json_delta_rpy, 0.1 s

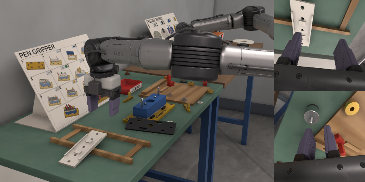R 447 -534 85, 1 0 -100, -47 88 0, 19. L 643 188 138, 0 0 -100, -95 31 0, 62. Base. Camera 379 1118 518, 16 -93 -32, -99 -17 0

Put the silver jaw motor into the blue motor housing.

{"right": {"position": {"x": -1.2, "y": -4.8, "z": -0.3}}}
